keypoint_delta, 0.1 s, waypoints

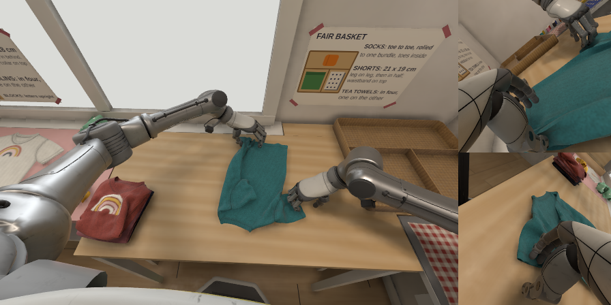R 255 633 274, 14 99 0, -99 14 2, 41, tips 14 22 134, 25 79 135, 6 80 135, -11 81 131. L 83 610 524, 26 97 -4, -95 26 15, 58, tips 13 -14 134, 25 -88 135, 7 -87 135, -11 -88 132. Base. Head 9 52. Camera 1493, 0 79 62, 100 0 0

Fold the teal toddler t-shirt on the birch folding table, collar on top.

R503501500497500500506499500t500499500i501501501m500500500r500500501 L506499502496501501504499499t500500500i500500500m500500500r500500500 B500500500 E502500
